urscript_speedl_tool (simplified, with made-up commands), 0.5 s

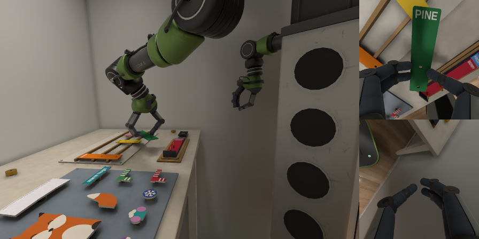R 265 85 815, -31 85 43, -49 -53 69, 6, tips 0 -13 146, 12 11 147, -12 11 147. L -124 165 631, -1 100 0, 84 1 54, 27, tips 0 22 129, 12 -22 131, -12 -22 131. Base. Camera 218, -1 17 99, 100 3 0

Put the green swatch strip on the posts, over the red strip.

right: speedl(in_tool([0.000, 0.000, 0.000, 0.00, 0.00, 0.00]), a=5)
right: rq_move(243)
right: set_thumb([0.000, 0.000, 0.000])
right: set_index([0.000, 0.000, 0.000])
right: set_middle([0.000, 0.000, 0.000])
left: speedl(in_tool([-0.097, 0.113, 0.013, 0.01, 0.00, 1.11]), a=5)
left: rq_move(230)
left: set_thumb([0.000, 0.000, 0.000])
left: set_index([0.000, 0.000, 0.000])
left: set_middle([0.000, 0.000, 0.000])
set_base([0.000, 0.000, 0.000])
